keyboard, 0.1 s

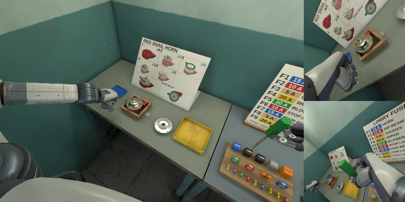R 374 384 219, -83 31 46, 48 0 88, 11, tips 15 28 124, 15 64 125, 7 45 63, -10 43 56, -22 42 51. L -213 574 480, -18 98 11, -53 0 -85, 0, tips 18 -35 106, 19 -53 108, 6 -44 68, -10 -41 61, -21 -40 55. Base. Head 24 48. Camera 646, 0 74 67, 100 0 0

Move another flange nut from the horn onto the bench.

R> x11 L> a4 f12 q9 thumb 0 -1 0
